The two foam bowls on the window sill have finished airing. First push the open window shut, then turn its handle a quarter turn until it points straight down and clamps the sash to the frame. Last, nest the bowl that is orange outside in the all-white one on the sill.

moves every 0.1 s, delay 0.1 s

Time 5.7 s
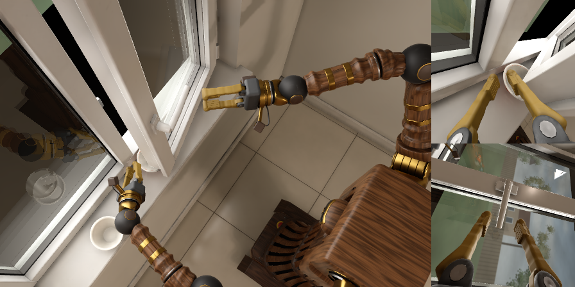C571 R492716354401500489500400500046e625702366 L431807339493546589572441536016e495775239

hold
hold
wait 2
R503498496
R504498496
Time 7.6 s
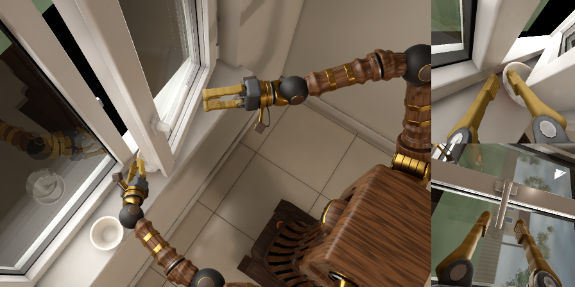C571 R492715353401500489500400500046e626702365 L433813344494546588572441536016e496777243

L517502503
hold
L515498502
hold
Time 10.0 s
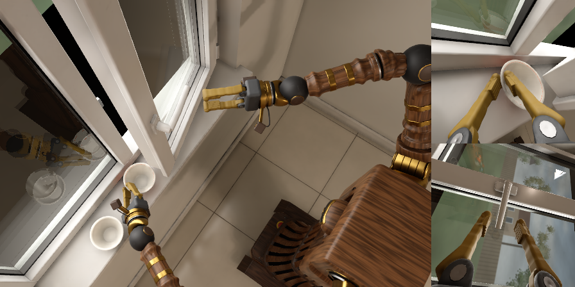C571 R492715353401500489500400500046e625702365 L424813320463547580556443560006e495765216

R502499497501500500490 L487459453498491501500
R499499498 L485459451498493500500
R494499499 L482465447
R486499502 L479475443499497500500
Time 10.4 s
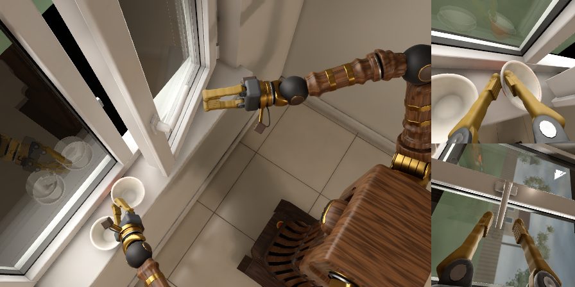C571 R492715353401500489500400500036e625702365 L419803307455547576550444566006e497758208

R479499504 L476485441
R474499506 L476494443
R473500506 L478498448
R478500504 L484500460
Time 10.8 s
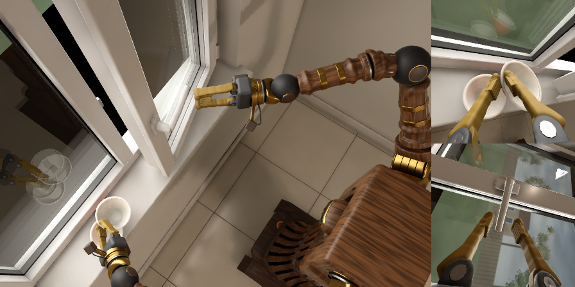C571 R486715355401500489500400499036e620705366 L411797289453548574549444567006e500761199

R485499502 L490500471
R493499500 L496499484
hold
L502499497
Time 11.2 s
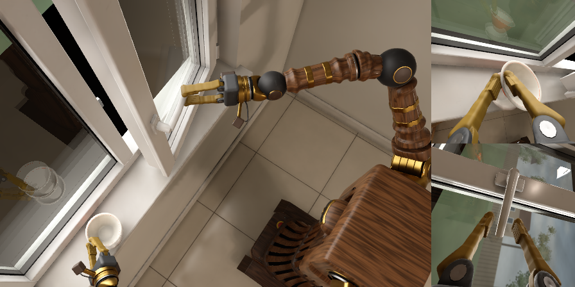C571 R479716357401500489500400500036e613708367 L405798278453548574549444567006e500765197

R502498497500500501464
hold
hold
hold
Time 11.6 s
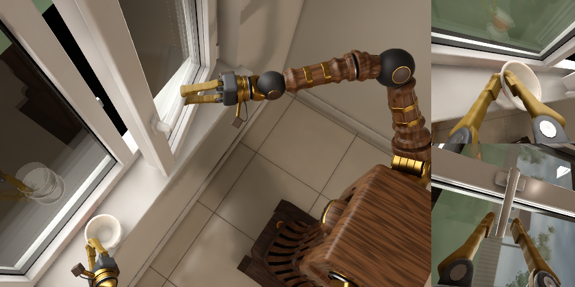C571 R479716357401500489500400500016e613708367 L405798278453548574549444567006e500765197

R503498497
hold
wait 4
R503497497 L504497498
L505497498
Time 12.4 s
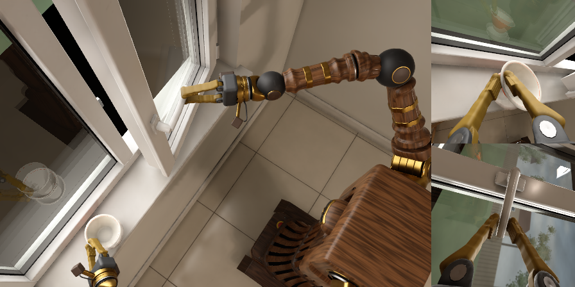C571 R479716357401500489500400500016e613708367 L405798278453548574549444567006e500765197

hold
hold
hold
R497497499500502500500
R488497502500505500500
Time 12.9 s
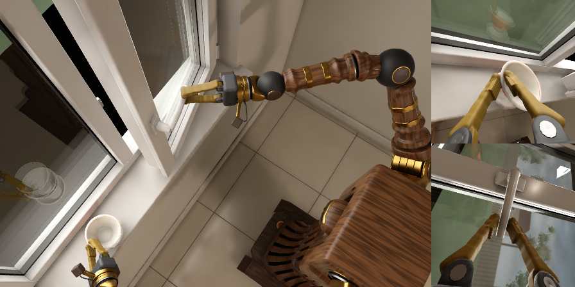C571 R479716357401500489500400500016e613708367 L405798278453548574549444567006e500765197

R473498508500510500500 L503498499
R461498513500514500500
R458498515501515500500
R464498514501514501500
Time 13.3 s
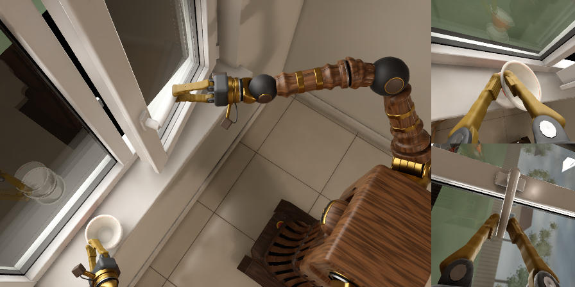C571 R471716359400500498500400500016e606707359 L405797277453548574549444567006e500765197

R477497510501510501500
R488497505501506501500
R495497502501504501500
R497497501
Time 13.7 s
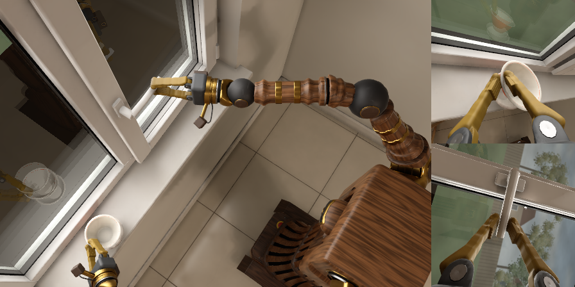C571 R460716364401501512499400500016e594710346 L405798278453548574549444567006e500765197

R497497501501502501500
R497497501
R498497501501501501500
hold
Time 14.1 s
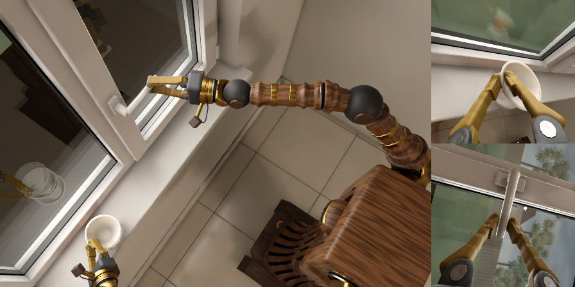C571 R458716365401501514499400500016e591712344 L405798278453548574549444567006e500765197

R500497500
hold
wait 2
R500501500498501502500
R499505500496501504500
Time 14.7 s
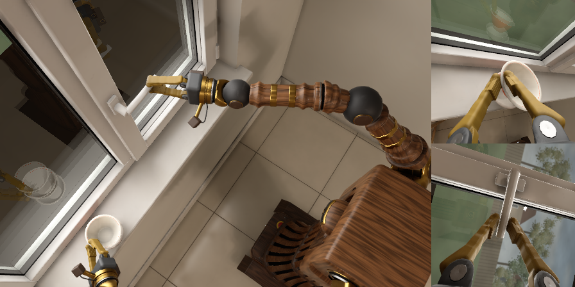C571 R458716365401501514499400500016e591712344 L405797278453548574549444567006e500765197

R499513499491500507500
R498520498487500509500e478530516
R497527497483500511500e476533516
R495534495480499511500e474536515
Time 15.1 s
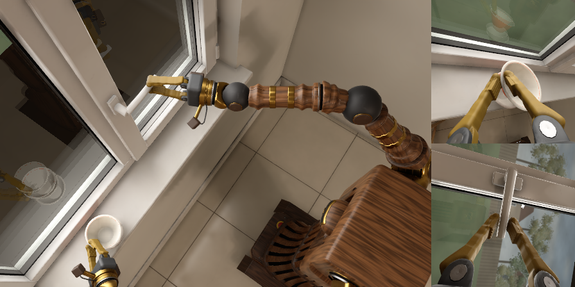C571 R458716365401494515507400505016e591713345 L405797277453548574549444567006e500765197

R494538493477499511500e472540516
R492539491476499510500e471542514
R491538489475500507500
R489536487473501504500
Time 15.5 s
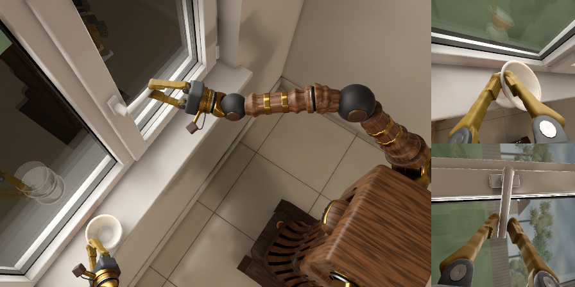C571 R457721365404481518524406525017e588717348 L406797278453548574549444567006e500765197

R488535485472501501500
R487534483471500499500
R486532481471499499500
R485531479471499499500
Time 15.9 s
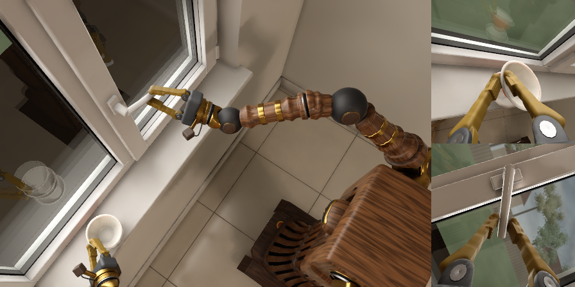C571 R456727363406479527532418548017e584721347 L406797278453548574549444567006e500765197

R485529478471498499500
R484527476471497499500
R483525474471495499500
R482523473471494499500
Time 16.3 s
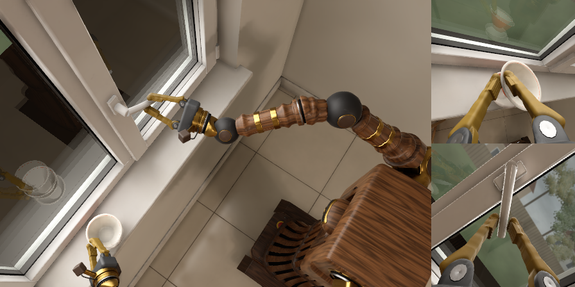C571 R454732360407486533534436569017e582723346 L406797278453548574549444567006e500765197

R482521471472493499500
R482519470472493499500
R480519466472491500500
R478521461472489500500
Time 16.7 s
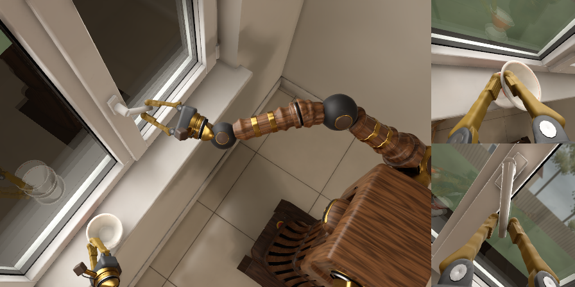C571 R452735358406493534534459585020e580726345 L407796278453548574549445567006e500765197

R478522457473487500500
R481520455473487501500
R487511461473489505500
R490507463475491508500
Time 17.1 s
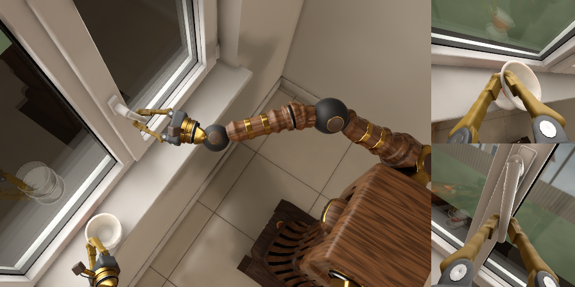C571 R445738352404499527526484595013e576731345 L405797278453548574549444567006e500765197

R492505465479493509500
R494503469484495508500 L502499495
R498503474
hold
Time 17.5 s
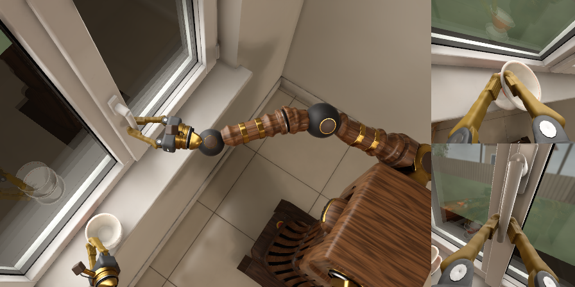C571 R441738347403495522521508597011e573738344 L405797279453548574549444567006e500765197

hold
hold
hold
R503504478498497499504
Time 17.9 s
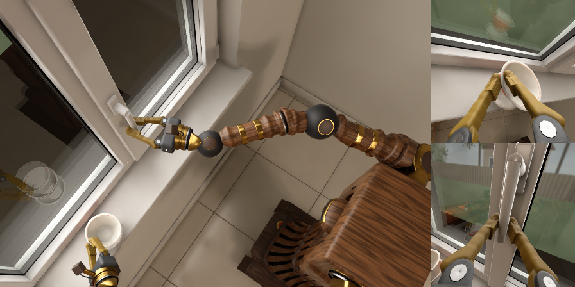C571 R441738347403493522522511597011e573739344 L405797279453548574549444567006e500765197

R505504481500497498510
R509505486504498497508
R514506491507500496518
R522506493507501497500
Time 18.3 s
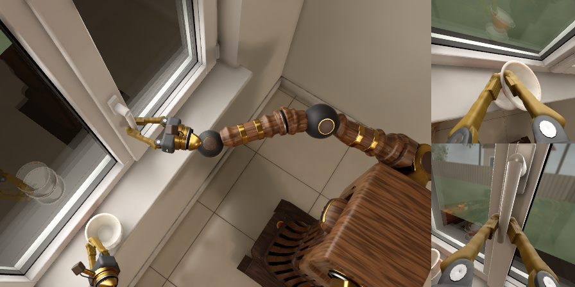C571 R441738347403494522522508597011e573738345 L405797279453548574549444567006e500765197

R533506497505501497524e509490515
R544504505502501495500e519479523
R551504509500500491514
R559505513498500486500 L502502500499500500500
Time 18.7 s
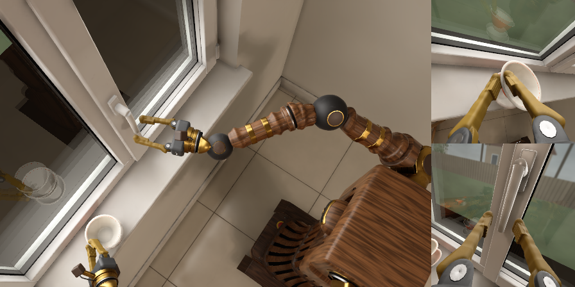C571 R449739346403496523523500597040e579730350 L405797278453548574549444567006e500765197

R566504517496500482518 L501507500498500500500
R571505523495500479500 L500513502497499500500
R572506526495500477518 L499518502497499500500
R572507526495500476500 L500519501497499500500
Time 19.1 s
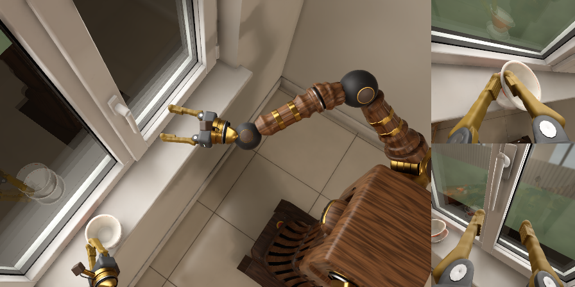C571 R468740351403512523523499597068e595715359 L405800278453549573549445568006e500765198

R573506525495500476517 L501518500
R572505524494500477500 L502512499
R569504523494500479508 L503508499
R556504518495500482500
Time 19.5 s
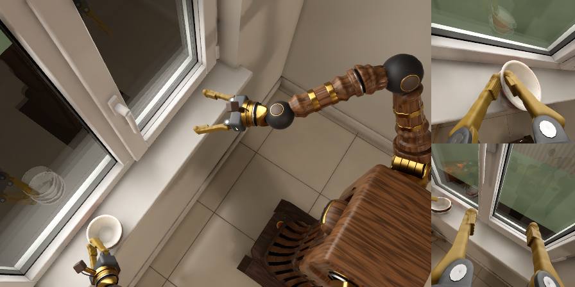C571 R494742360411540521523499597098e622700359 L404807279453551572548446570006e499768200

R542504512497500487500 L503500499500500500500
R525503505498499491500 L503499500
R513502501
hold
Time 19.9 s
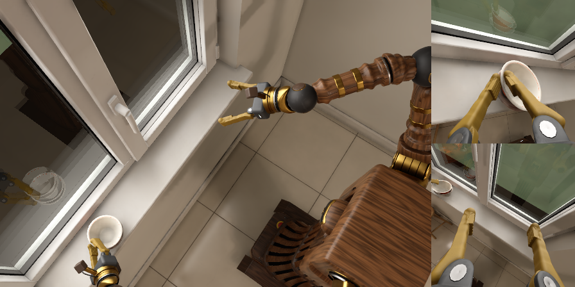C571 R506743365417552520523500597100e630699362 L404807279453551572548446569006e499768200

hold
hold
hold
hold
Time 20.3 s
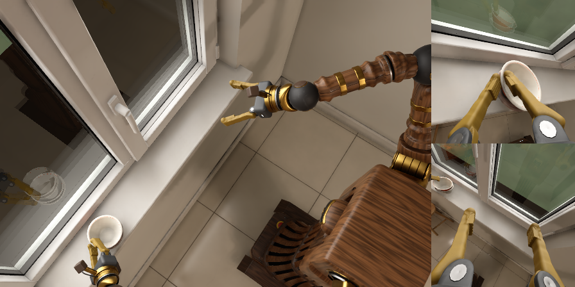C571 R507743365418554519522500598100e630700364 L404808279453551572548446569006e499768200

hold
R501501499
hold
hold
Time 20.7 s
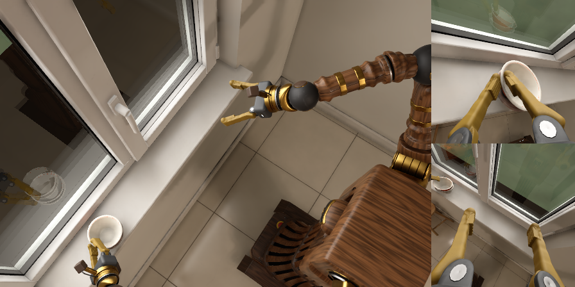C571 R507743365418554519522500598100e630700364 L404808279453551572548446569006e499768200

hold
hold
L503497498500500500506
L503496497500500500512
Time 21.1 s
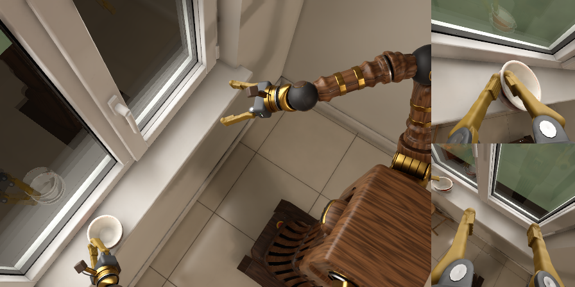C571 R507743365418554519522500597100e630700364 L404808279453551572548446569006e499768200

L502496496
L501496496499500500504
L500496495
L501496495
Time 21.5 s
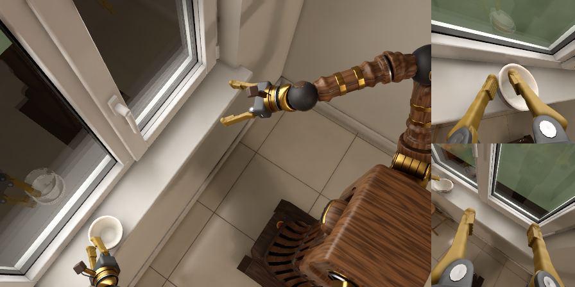C571 R507743365418554519522500598100e630700364 L403807278453551572548446569022e499768201

L502494495
L503492493500500501506
L504487489
L506482484500499501513
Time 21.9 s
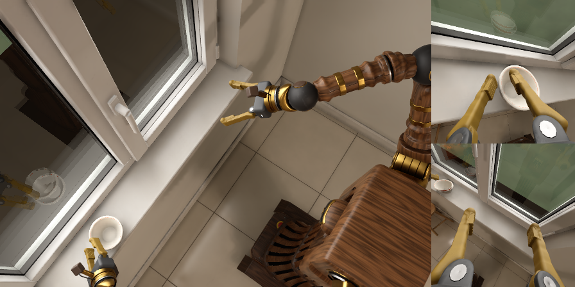C571 R507743365418554519522500598100e630700364 L402806277453552572548446569028e499768201

L511475477500499500500
L517470472500500499526
L524465467498500498500
L530463464496500497539
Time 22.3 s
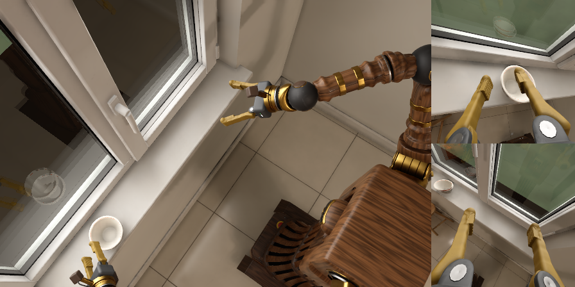C571 R507743365418554519522500598100e630700364 L405798270453551572548446570060e503764191

L534464463493500496500
L536466464492500495526
L531472470492500495500
L524479477494500495500
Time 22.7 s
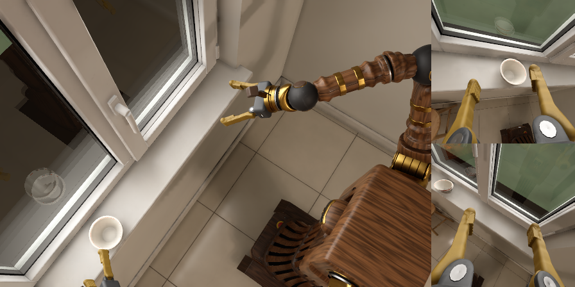C571 R507743365418554519522500598100e630700364 L414788259454557569546449573100e508761182

L515488486
hold
L504498497499500499500
hold
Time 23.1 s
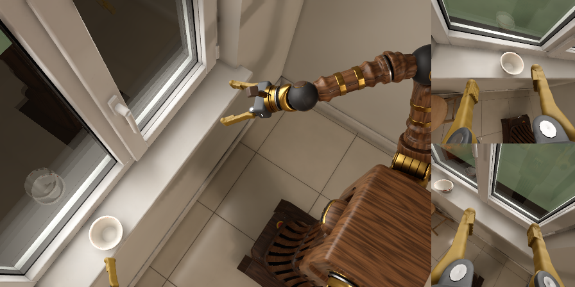C571 R507743365418554519522500597100e630700364 L419783254457562565544451575100e511760178

hold
L503499499
hold
hold
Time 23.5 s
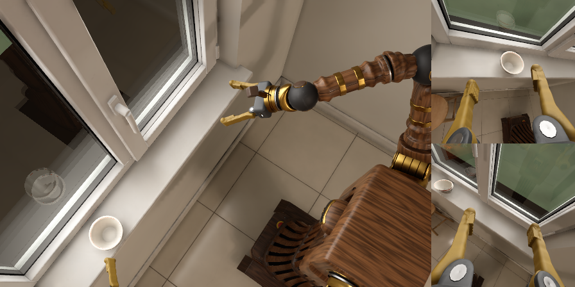C571 R507743365418554519522500597100e630700364 L419783254457563565544451576100e511760178

hold
hold
hold
hold
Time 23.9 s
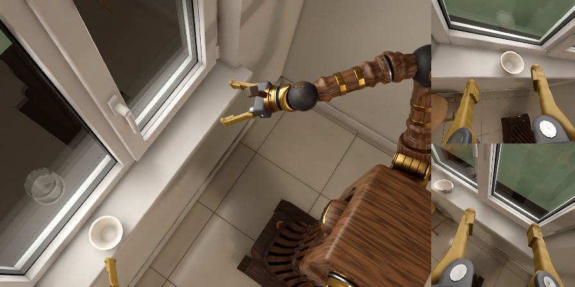C571 R507743365418554519522500598100e630700364 L419783254457563565544451576100e511760178

hold
hold
hold
hold
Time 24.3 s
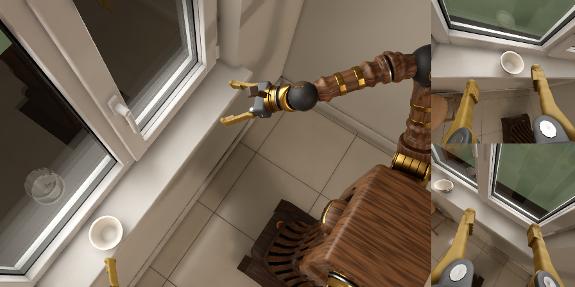C571 R507743365418554519522500598100e630700364 L419783254457563565544451576100e511760178

done
